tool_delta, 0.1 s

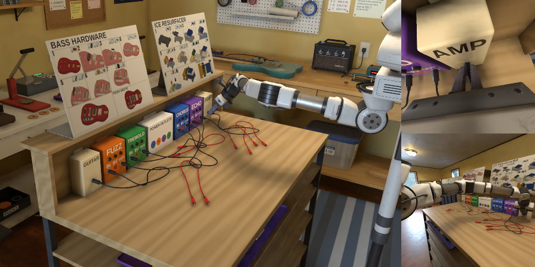R 77 696 1914, -54 78 31, 49 -1 87, 12. Base. Camera 1600, 1 39 92, 100 -3 0

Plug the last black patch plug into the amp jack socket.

R499499500500500500515
